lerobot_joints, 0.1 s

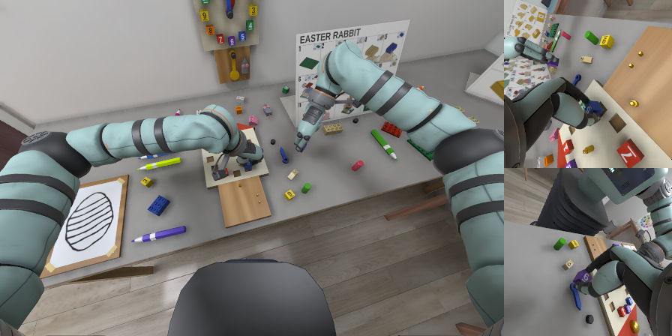R joints 78 50 -51 84 156 -122 -47, 503 -145 847, 0 0 -100, -78 63 0, 8, tips 13 24 104, 13 53 105, 5 37 53. L joints 79 44 -64 116 84 -81 30, 468 12 803, 15 20 -97, -24 96 16, 8, tips 13 -26 104, 13 -55 105, 5 -38 52. Torso joints 145. Base. Head 0 45. Camera 207 -1 1235, 50 0 -87, 0 -100 0
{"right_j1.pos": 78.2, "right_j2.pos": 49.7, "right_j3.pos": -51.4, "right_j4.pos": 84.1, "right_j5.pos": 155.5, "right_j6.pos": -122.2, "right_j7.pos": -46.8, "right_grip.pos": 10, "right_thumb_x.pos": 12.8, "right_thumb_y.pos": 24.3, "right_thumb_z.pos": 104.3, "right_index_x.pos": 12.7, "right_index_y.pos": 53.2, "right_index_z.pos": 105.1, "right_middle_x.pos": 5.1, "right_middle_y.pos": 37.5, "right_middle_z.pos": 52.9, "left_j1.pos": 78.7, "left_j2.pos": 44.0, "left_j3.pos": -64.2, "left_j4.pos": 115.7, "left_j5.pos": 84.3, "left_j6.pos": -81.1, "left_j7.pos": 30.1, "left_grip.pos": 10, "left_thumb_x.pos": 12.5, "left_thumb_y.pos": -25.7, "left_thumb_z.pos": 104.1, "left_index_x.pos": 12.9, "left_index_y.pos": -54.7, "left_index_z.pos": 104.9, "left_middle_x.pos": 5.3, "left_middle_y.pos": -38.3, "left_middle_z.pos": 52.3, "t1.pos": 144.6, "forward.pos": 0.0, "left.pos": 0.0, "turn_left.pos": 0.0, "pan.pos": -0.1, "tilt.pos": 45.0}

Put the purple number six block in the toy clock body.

{"right_j1.pos": 78.2, "right_j2.pos": 49.7, "right_j3.pos": -51.4, "right_j4.pos": 84.1, "right_j5.pos": 155.5, "right_j6.pos": -122.2, "right_j7.pos": -46.8, "right_grip.pos": 0, "right_thumb_x.pos": 13.7, "right_thumb_y.pos": 34.7, "right_thumb_z.pos": 101.4, "right_index_x.pos": 13.8, "right_index_y.pos": 42.9, "right_index_z.pos": 102.1, "right_middle_x.pos": 5.0, "right_middle_y.pos": 37.0, "right_middle_z.pos": 53.6, "left_j1.pos": 77.8, "left_j2.pos": 44.2, "left_j3.pos": -63.8, "left_j4.pos": 115.8, "left_j5.pos": 83.1, "left_j6.pos": -80.0, "left_j7.pos": 29.4, "left_grip.pos": 0, "left_thumb_x.pos": 13.1, "left_thumb_y.pos": -34.6, "left_thumb_z.pos": 101.5, "left_index_x.pos": 14.2, "left_index_y.pos": -45.9, "left_index_z.pos": 102.6, "left_middle_x.pos": 5.3, "left_middle_y.pos": -37.8, "left_middle_z.pos": 52.7, "t1.pos": 144.6, "forward.pos": 0.1, "left.pos": -0.1, "turn_left.pos": 0.0, "pan.pos": -0.2, "tilt.pos": 45.1}
